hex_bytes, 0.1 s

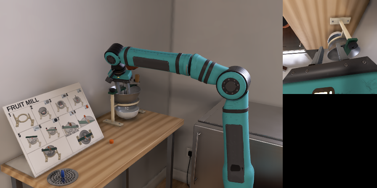R -87 479 1512, 14 91 39, -94 0 35, 41. Camera 689, 0 31 95, 100 -1 0

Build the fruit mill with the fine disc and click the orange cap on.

8DD7D681F7937AB7449F7
